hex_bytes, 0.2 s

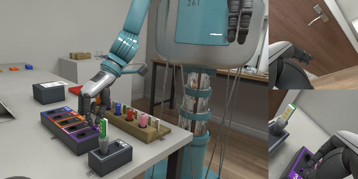R -101 242 509, -3 100 -5, -74 -6 -67, 0, tips 15 37 124, 16 57 126, 6 43 74. L 207 3 437, 0 100 0, 39 0 92, 96, tips 15 12 123, 21 -106 124, 4 -106 125. Base. Camera 313, 1 28 96, 100 -4 0

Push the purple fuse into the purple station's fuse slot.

800800800800800800FFF8008158017FF7DE7FC800800800800800800800800800000800800800800800800800800800800800800
